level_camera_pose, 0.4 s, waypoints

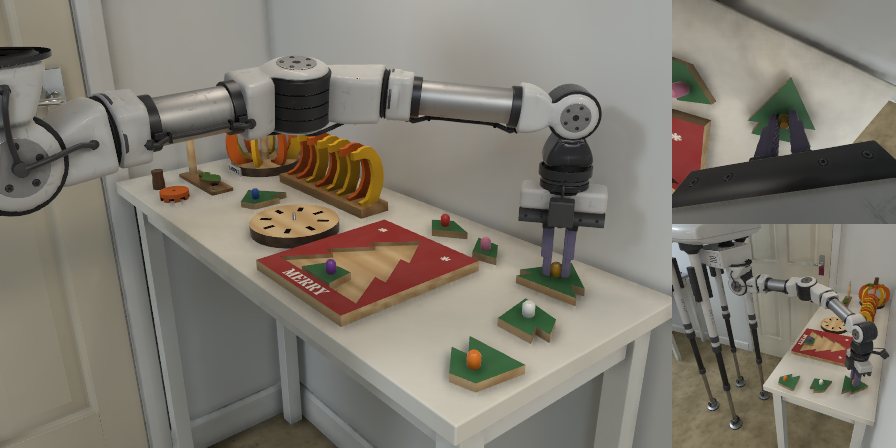R 301 422 853, 0 100 -1, 94 0 -34, 15. Base. Camera 450, -1 38 93, 100 4 0
R575606463500600499594500466015 B500500500

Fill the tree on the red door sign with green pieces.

R570591465500600499593499463001
